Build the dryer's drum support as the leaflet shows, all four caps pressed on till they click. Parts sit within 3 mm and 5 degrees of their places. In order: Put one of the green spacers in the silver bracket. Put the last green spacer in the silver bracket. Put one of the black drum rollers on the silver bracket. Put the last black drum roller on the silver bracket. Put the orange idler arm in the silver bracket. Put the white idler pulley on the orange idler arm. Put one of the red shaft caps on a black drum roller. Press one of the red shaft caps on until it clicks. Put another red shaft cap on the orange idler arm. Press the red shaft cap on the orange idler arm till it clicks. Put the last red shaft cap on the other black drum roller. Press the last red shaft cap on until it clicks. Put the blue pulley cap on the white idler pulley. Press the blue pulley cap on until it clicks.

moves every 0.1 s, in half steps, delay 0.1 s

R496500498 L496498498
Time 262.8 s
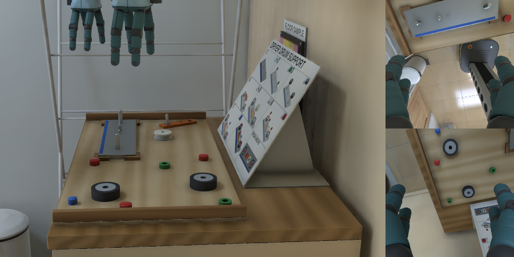C516 R476541515500600500513500599112t519434631i519566631m481566631r481434631e407501485 L436550615500600500488500401112t519566631i519434631m481434631r481566631e370499654

B502497495
B508488483
R496500493 B515476466
B521464450
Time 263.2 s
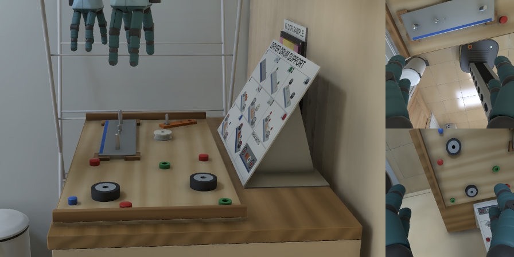C516 R476540510500600499515501599112t519434631i519566631m481566631r481434631e407501482 L439550611500600499485499401112t519566631i519434631m481434631r481566631e373499652

B525455438
B528450430
R493498498 B529448428
L494498505 B528451431
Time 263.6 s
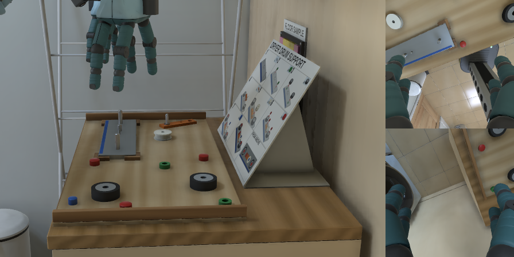C516 R477541461499600500533500594112t519434631i519566631m481566631r481434631e404501451 L459550568500600500467500406112t519566631i519434631m481434631r481566631e399498625

B525456439
B520465451
B514476466
B507489483
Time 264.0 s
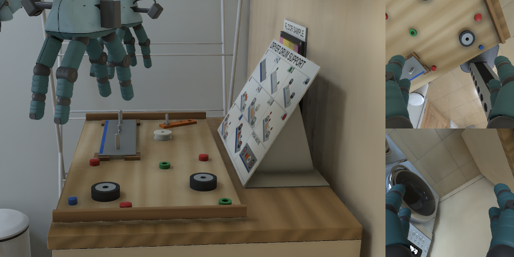C516 R469541421500600500548500588112t519434631i519566631m481566631r481434631e395501422 L469550529500600500452500412112t519566631i519434631m481434631r481566631e420499593

hold
hold
hold
hold
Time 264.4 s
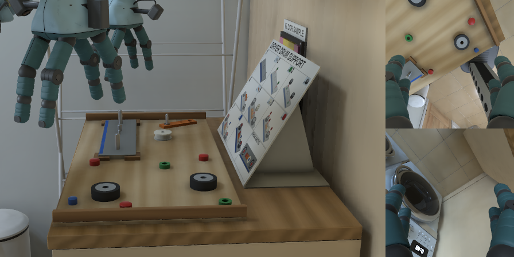C516 R468540420500600500549500587112t519434631i519566631m481566631r481434631e393501417 L469550527500600499451499413112t519566631i519434631m481434631r481566631e423499588

hold
hold
hold
hold
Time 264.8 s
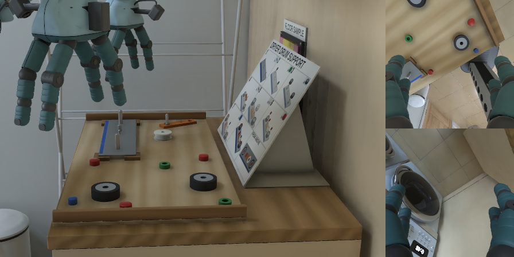C516 R468541418500600500550500587112t519434631i519566631m481566631r481434631e393501417 L470550525500600500451500413112t519566631i519434631m481434631r481566631e424499587

hold
hold
hold
R495500497
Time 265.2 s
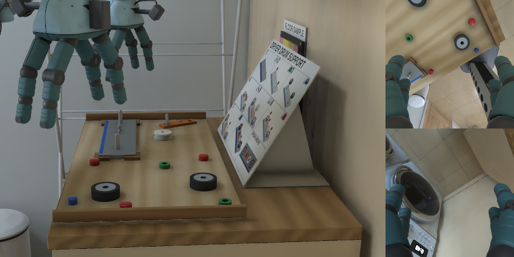C516 R468541419500600500550500587112t519434631i519566631m481566631r481434631e393501417 L470550526500600500451500413112t519566631i519434631m481434631r481566631e424499588

L501498502499498498500
L513498512494490500500
L532498525487480498500
L555500542479466497500e503554527
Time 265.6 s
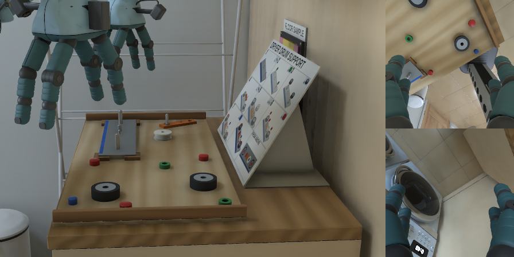C516 R468541419500600500550500587112t519434631i519566631m481566631r481434631e393501417 L471550527500600498453498412112t519566631i519434631m481434631r481566631e424499588

L576512556472456498500e505578533
L589528565467446502500e514600531
L598552563467442508500e527616519
L603578548469442514500e547628502
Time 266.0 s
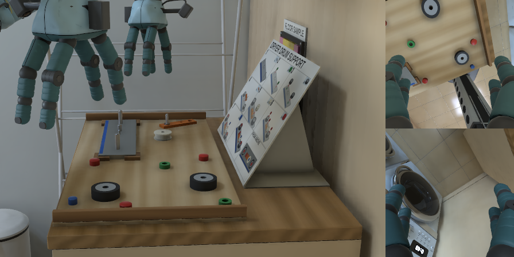C516 R468541419500600500550500587112t519434631i519566631m481566631r481434631e393501417 L484552536502598482476483404112t519566631i519434631m481434631r481566631e424510593

Re501504502 L602604519475446520500e564630476
L599620482483452523500e581624447
L593620442494462524500e592604419
L586606411507472520500e599574394
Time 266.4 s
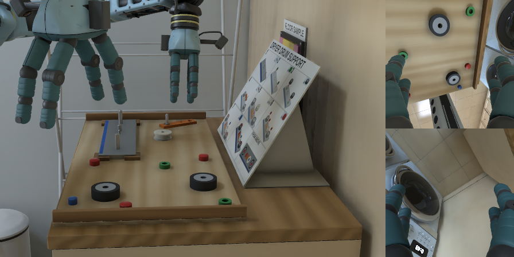C516 R468541419500600500550500587112t519434631i519566631m481566631r481434631e393501417 L501569539498594467509467406112t519566631i519434631m481434631r481566631e432531591

L581580392519480513500e600538377
L574546387531486505500e593504367
L568512395539490495500e578482367
L561484412539492487500e563462378
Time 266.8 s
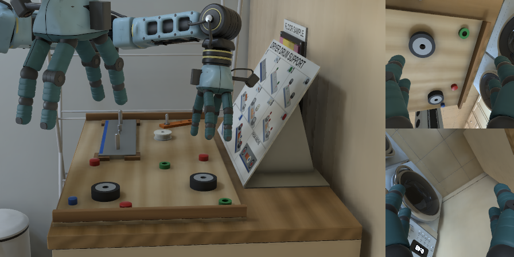C516 R469541418500600500550500587112t519434631i519566631m481566631r481434631e393501417 L514582522492597476522478405112t519566631i519434631m481434631r481566631e449540573

L554464431538492483500e544456392
L543456452532492479500e532454416
L532458469525492483500e520462437
L520470483516496488500e511474461
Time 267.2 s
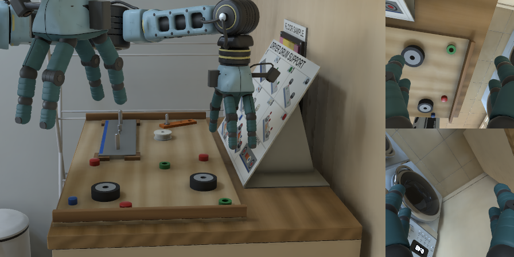C516 R468541418500600500550500587112t519434631i519566631m481566631r481434631e393501416 L524578512501600496525496403112t519566631i519434631m481434631r481566631e457534555

L508482493508498493500
L500492497
hold
hold
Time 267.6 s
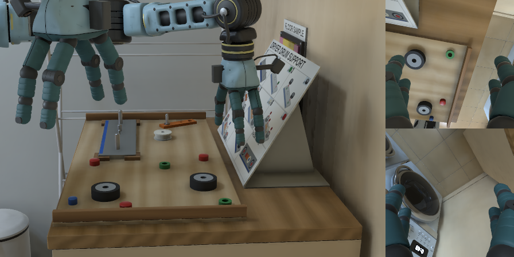C516 R468541419500600500550500587112t519434631i519566631m481566631r481434631e393501417 L526575510504600501526500404112t519566631i519434631m481434631r481566631e458530551

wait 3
L494498500
L492498499
hold
L494496500
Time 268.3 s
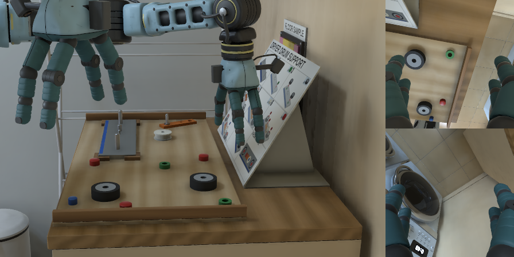C516 R468541419500600500550500587112t519434631i519566631m481566631r481434631e393501417 L526575510505600501526500403112t519566631i519434631m481434631r481566631e458530551

hold
hold
hold
L496522498t500492500i500508500m500508500r500492500
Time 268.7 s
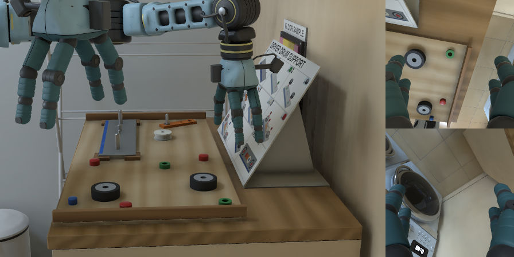C516 R468541419500600500550500587112t519434631i519566631m481566631r481434631e393501417 L525575510505600501526500404112t519566631i519434631m481434631r481566631e458530551

L496550498502500499500t500488500i500512500m500512500r500488500
L494588500502498499500t500488500i500512500m500512500r500488500
L494608500t500489500i500511500m500511500r500489500
L494606500t500489500i500511500m500511500r500489500
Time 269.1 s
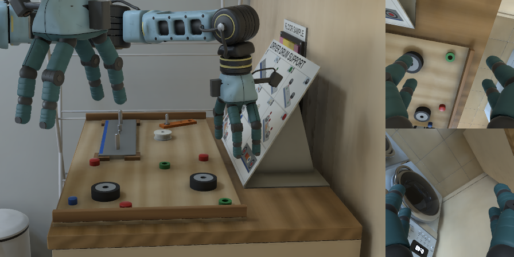C516 R468541419500600500550500587112t519434631i519566631m481566631r481434631e393501417 L525584510505600502527500404093t519554631i519445631m481445631r481555631e458533551

L496588498t500489500i500511500m500511500r500489500
L496556498t500489500i500511500m500511500r500489500
Lt500489500i500511500m500511500r500489500
Lt500489500i500511500m500511500r500489500
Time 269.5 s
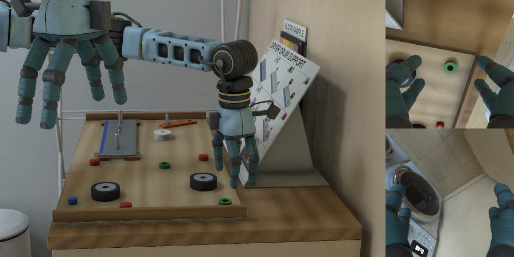C516 R468541419500600500550500587112t519434631i519566631m481566631r481434631e393501417 L525598510505600502527500404068t519541631i519457631m481457631r481543631e458539551

Lt500488500i500511500m500511500r500489500
Lt500489500i500512500m500512500r500488500
Lt500494500i500510500m500510500r500490500
Lt500496500i500506500m500506500r500494500
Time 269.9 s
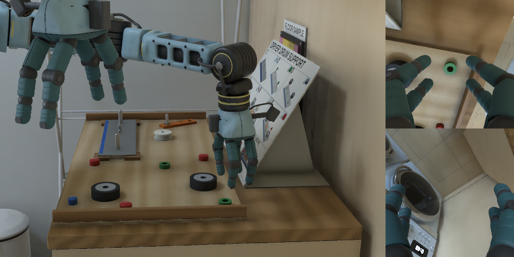C516 R468541419500600500550500587112t519434631i519566631m481566631r481434631e393501417 L525598510505600502527500404041t519527631i519470632m481470632r481530632e458539551

Lt500496499i500504499m500504499r500496499
L497506500t500499500
L497520500
L496538498t500501500
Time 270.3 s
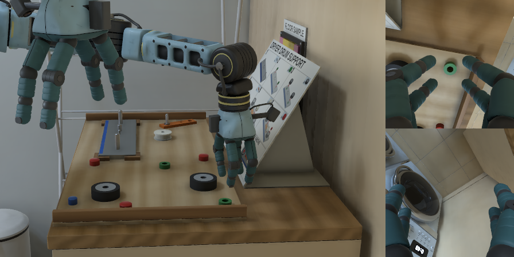C516 R468541419500600500550500587112t519434631i519566631m481566631r481434631e393501417 L525599510505600502527500404033t519524631i519475631m481475631r481525631e458539551

L496554498
L496558498
L496550498
L496534498
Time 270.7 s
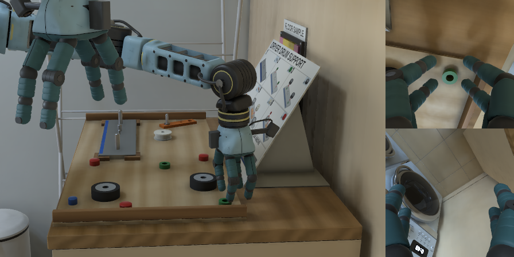C516 R468541419500600500550500587112t519434631i519566631m481566631r481434631e393501417 L525608510505600502527500404033t519525631i519475631m481475631r481525631e458542550

L497518500
hold
hold
hold
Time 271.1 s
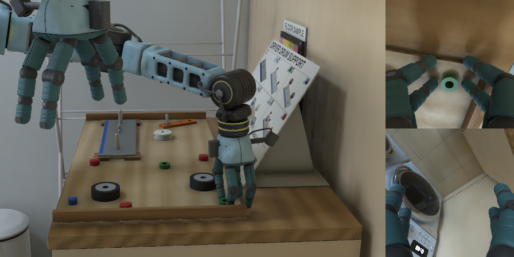C516 R468541419500600500550500587112t519434631i519566631m481566631r481434631e393501417 L525611510505600502527500404033t519525631i519475631m481475631r481525631e457544549

Lm500500501r500500501
Lt500495500i500504501m500504501r500496501
hold
Lt500495500i500504500m500505500r500495500
Lt500496500i500505500m500506500r500494500
Lt500498500i500503499m500504499r500495499
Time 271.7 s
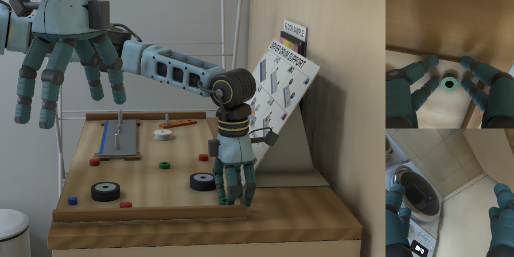C516 R468541419500600500550500587112t519434631i519566631m481566631r481434631e393501417 L525611510505600501527500404026t519520631i519478631m481477632r481524632e457544549

Lt500494498i500510497m500510497r500488497
Lt500489496i500517494m500517494r500480493
Lt500488496i500518493m500518493r500479492
Lt500504502i500495502m500499501r500497500
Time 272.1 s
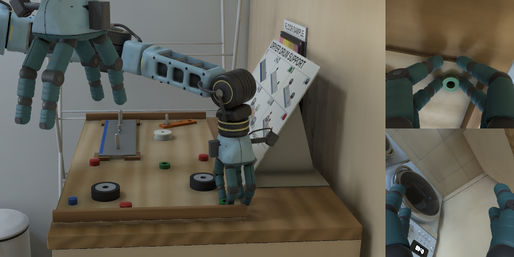C516 R468541418500600500550500587112t519434631i519566631m481566631r481434631e393501417 L525611510505600501527500404011t519514629i519487629m481483630r481520631e457544549

L496496501
L496492501
L496478501r500496500
L496458501t500501500
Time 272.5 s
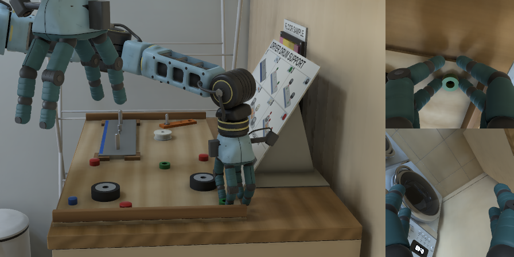C516 R468541419500600500550500587112t519434631i519566631m481566631r481434631e393501417 L525611510505600502527500404016t519517631i519485630m481481631r481520631e457544549

L494426502r500496500
L487402509500498500500
L467398535500496500500m500502499r500496499
L444414563500494500500m500503499r500496499
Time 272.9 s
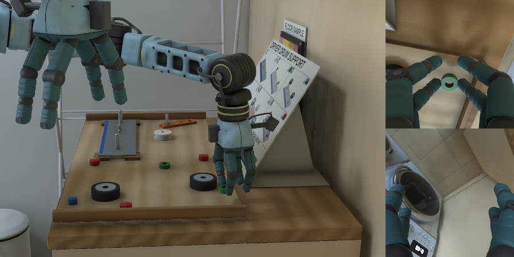C516 R468541419500600500550500587112t519434631i519566631m481566631r481434631e393501417 L525601511505600502527500404019t519518631i519482631m481480632r481519632e457540552

L422444590500494500500
L410468603500494500500m500504499
L405486610501494502500
L402494610500492503500m500505499r500496498
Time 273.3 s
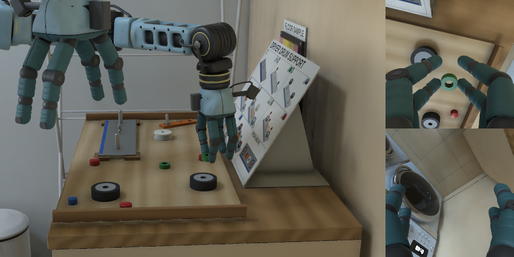C516 R468541419500600500550500587112t519434631i519566631m481566631r481434631e393501417 L515590523507600502530500405019t519518631i519482631m481480632r481518632e451536570

L404498609500492503500
L404500609500492503500m500506498
L404498612500494503500
L404498612500494503500r500495498
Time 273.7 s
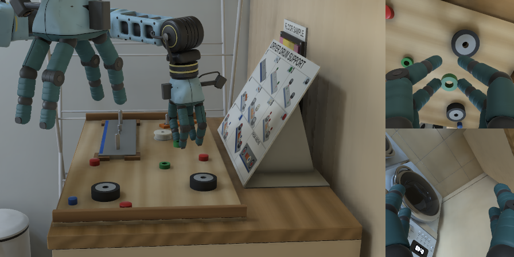C516 R468541419500600500550500587112t519434631i519566631m481566631r481434631e393501417 L500590541507600502534499406019t519518631i519482631m481480632r481518631e436532588

L404498612500494503500m500506498e384468565
L402500610501492502500e379470553
L404500609501492502500e375472543
L405500610501492502500r500494499e376474532
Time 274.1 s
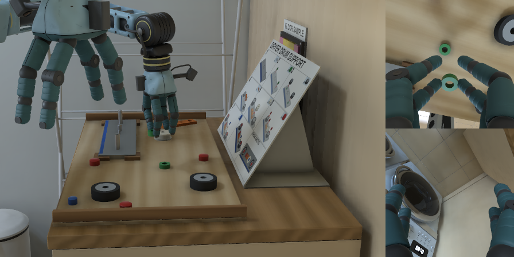C516 R468541419500600500550500587112t519434631i519566631m481566631r481434631e393501417 L484589559506600502538499407019t519518631i519482631m481481631r481519631e417527600

L407498609500494503500m500506499
L410498603500494503500
L422498587
L439498567501496502500m500507498r500493498
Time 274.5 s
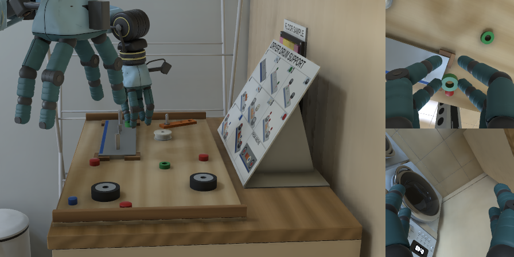C516 R468541419500600500550500587112t519434631i519566631m481566631r481434631e393501417 L469590577506600502541500409019t519518631i519482631m481481631r481519631e396522604

L463500540
L482500519
hold
Lm500507498
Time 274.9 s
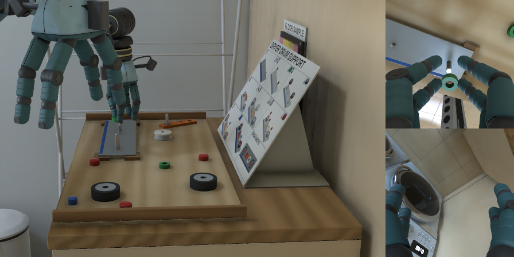C516 R468541419500600500550500587112t519434631i519566631m481566631r481434631e393502417 L462590585505600502543500410019t519518631i519482631m481481631r481519631e386520604

Lr500492498
Lm500508497
L497504500
L497516500r500492497
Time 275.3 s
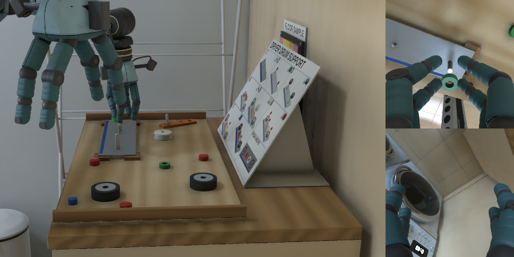C516 R468541419500600500550500587112t519434631i519566631m481566631r481434631e393501417 L462590586505600503543500410019t519518631i519482631m481482631r481519632e386520604

L497530500
L497538500e505510503
L497538500
L496532498r500491497
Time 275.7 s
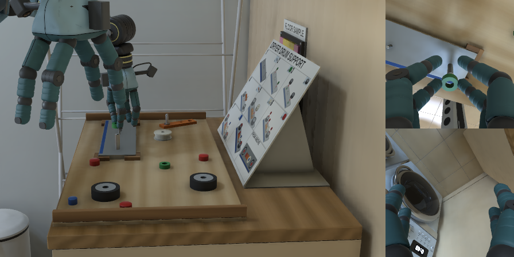C516 R468541419500600500550500587112t519434631i519566631m481566631r481434631e393501417 L462595586505600503543500410019t519518631i519482631m481482631r481519631e387520604

L496530498499500498500
L496532498
L497538500m500509497
L497542500
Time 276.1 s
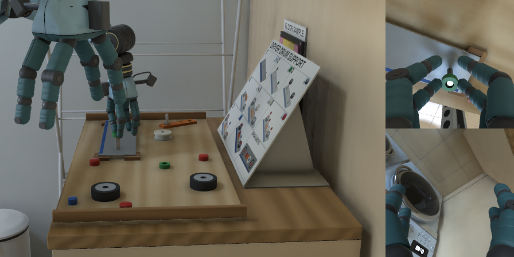C516 R468541419500600500550500587112t519434631i519566631m481566631r481434631e393501417 L462600586505600502543500410019t519518631i519482631m481482631r481518631e388521604

L497540500
L497532500
L497518500
L497508500r500490497
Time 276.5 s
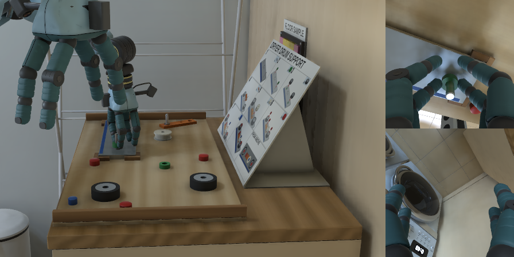C516 R468541419500600500550500587112t519434631i519566631m481566631r481434631e393501417 L462607586505600502543500410019t519518631i519482631m481482631r481519631e391521604

hold
hold
hold
Lt500507500i500493500m500501498r500498498
Lm500500498r500499498
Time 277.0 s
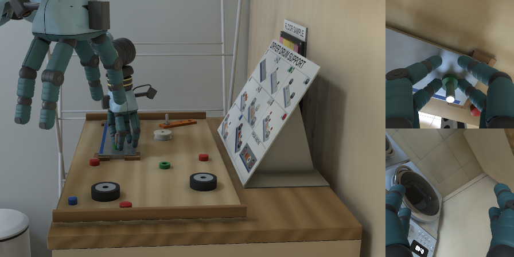C516 R468541419500600500550500587112t519434631i519566631m481566631r481434631e393501417 L462607586505600502543500410019t519518631i519482631m481482631r481519631e391522604

Lm500499499r500500498
Lm500498499r500501498
Lt500501500m500497500r500501499
Li500499500m500496501r500502500
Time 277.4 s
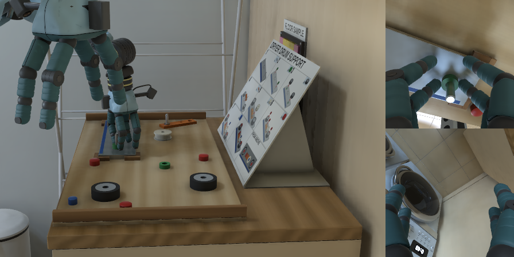C516 R468541419500600500550500587112t519434631i519566631m481566631r481434631e393501417 L462608586505600502543500410033t519525631i519476631m481480630r481520629e391522604

L497486500m500496501r500503501
L497468500r500504501
L503442495m500498501r500503501e489498499
L514420485r500502501e497502500
